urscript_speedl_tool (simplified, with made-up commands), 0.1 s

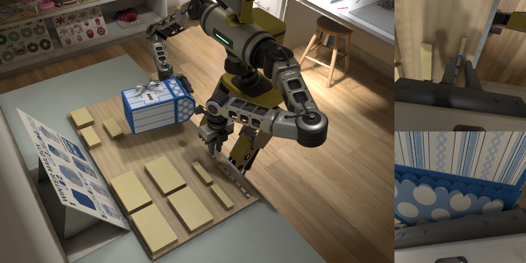R -33 878 1052, 39 -1 -92, -36 92 -16, 105. L 78 945 881, 0 100 0, 84 0 54, 19. Base. Camera 1018, 1 70 72, 100 -2 0

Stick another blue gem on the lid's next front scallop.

right: speedl(in_tool([0.000, 0.000, 0.000, 0.00, 0.00, 0.00]), a=5)
right: rq_move(93)
left: speedl(in_tool([-0.013, 0.006, 0.047, 0.00, 0.00, 0.00]), a=5)
left: rq_move(211)
set_base([0.000, 0.000, 0.00])
